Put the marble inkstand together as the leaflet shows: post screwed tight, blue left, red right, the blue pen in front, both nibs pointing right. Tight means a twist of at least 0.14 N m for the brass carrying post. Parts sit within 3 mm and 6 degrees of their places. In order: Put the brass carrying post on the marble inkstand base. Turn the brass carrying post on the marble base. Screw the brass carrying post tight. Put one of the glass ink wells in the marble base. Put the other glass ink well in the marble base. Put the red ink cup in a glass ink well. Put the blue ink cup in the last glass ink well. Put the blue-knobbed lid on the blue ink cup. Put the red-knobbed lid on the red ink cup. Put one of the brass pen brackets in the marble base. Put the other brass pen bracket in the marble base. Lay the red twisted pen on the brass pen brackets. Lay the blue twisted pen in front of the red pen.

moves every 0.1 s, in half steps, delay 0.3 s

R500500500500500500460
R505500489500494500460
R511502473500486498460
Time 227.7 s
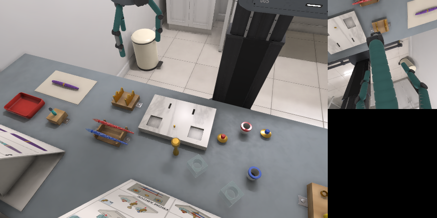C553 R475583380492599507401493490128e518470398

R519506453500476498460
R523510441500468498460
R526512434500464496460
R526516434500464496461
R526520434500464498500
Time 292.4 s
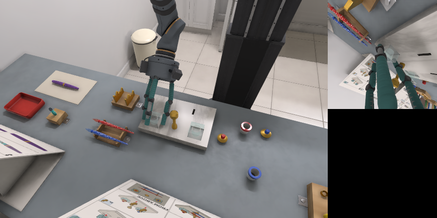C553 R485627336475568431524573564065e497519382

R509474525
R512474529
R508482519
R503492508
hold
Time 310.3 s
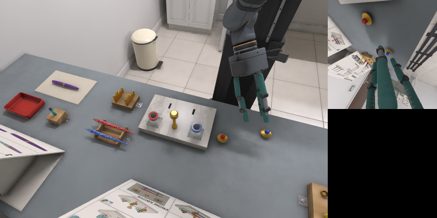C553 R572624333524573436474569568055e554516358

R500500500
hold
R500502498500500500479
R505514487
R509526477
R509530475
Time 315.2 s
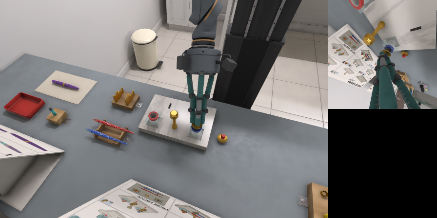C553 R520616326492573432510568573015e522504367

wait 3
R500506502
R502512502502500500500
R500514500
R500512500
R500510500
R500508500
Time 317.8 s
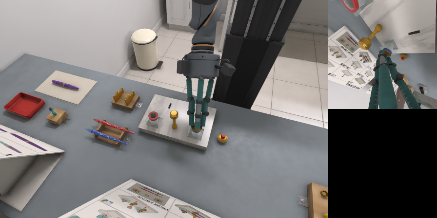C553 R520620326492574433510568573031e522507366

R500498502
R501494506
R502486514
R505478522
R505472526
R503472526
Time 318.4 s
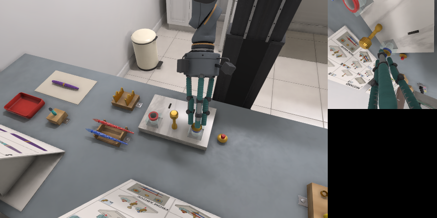C553 R521618328492574433510568573030e521506367

R502482516
hold
hold
hold
R518504498500506500524
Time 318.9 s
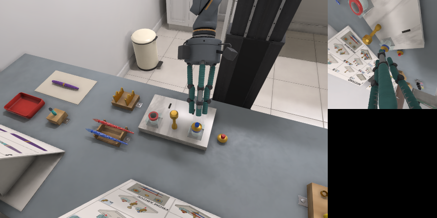C553 R521613333492574433510568573030e521501370

R542508495500512500500
R561518491498518500500
R573530489498522500500
R571540489498522502500
R565544490498522502500
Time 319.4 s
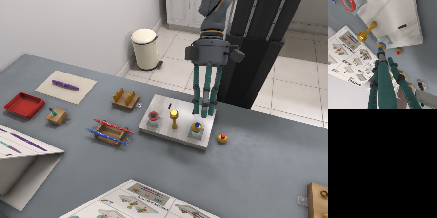C553 R529615332487573433516568572042e534504365

R550538496498518502500
R536528498498512502500
R520516500
R506506499500502500500
hold
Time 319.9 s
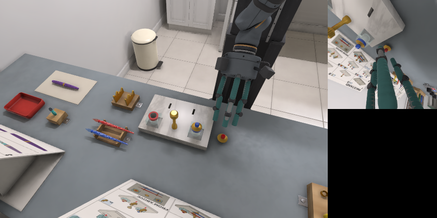C553 R544625330474572435527570567054e567515361

hold
R494512487500500500479
R489526475
R487530473
R489526477
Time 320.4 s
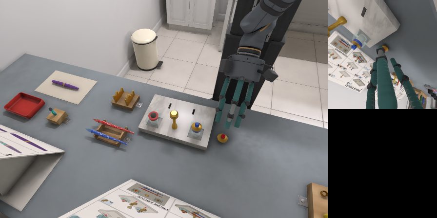C553 R545626329473572435528570566054e568517360

R492518483
R495514489500500500467
R497508492
R500504496
hold
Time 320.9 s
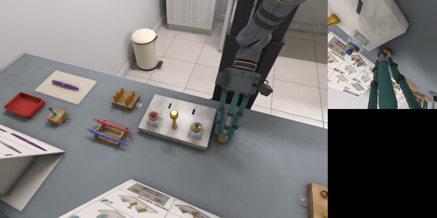C553 R542633323473572436527570566030e564523358

hold
hold
hold
hold
hold
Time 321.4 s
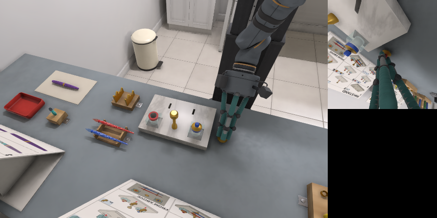C553 R542633323473572435527570566016e564523358

hold
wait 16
R500476500
R496450500
R490428503
R481416506
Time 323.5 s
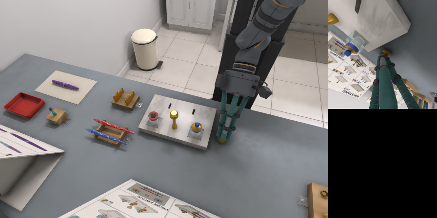C553 R542633323473572436527570566015e563521358

R465412510
R449416514
R434428518
R422442522
R414458524
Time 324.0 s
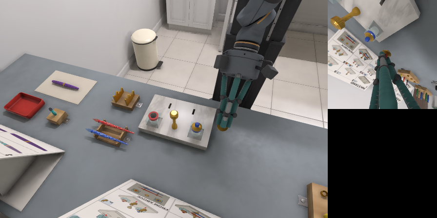C553 R536612325474572436528569566015e554499360

R409472527
R407488527
R403500530
R407514529
R409528529
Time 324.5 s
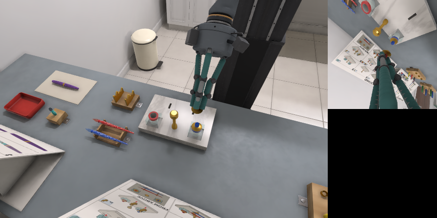C553 R514599331473572436528570566015e527488371

R421546526
R434558520
R455558513
R479548509
R494526503
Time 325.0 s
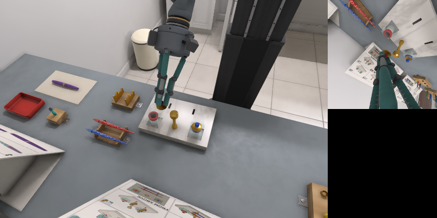C553 R490607338474572435528570566015e505497384

R500506500
R502500500
hold
hold
hold
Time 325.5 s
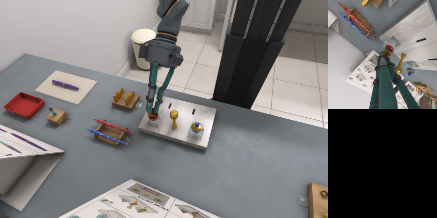C553 R486616339474572435528570566015e503504385

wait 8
R500506500
R500510500
R500512500
R500512500
R500512500
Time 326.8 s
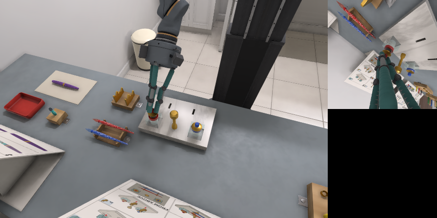C553 R486617339474572436528570566015e503505385

R500510502
hold
R500502500
hold
hold
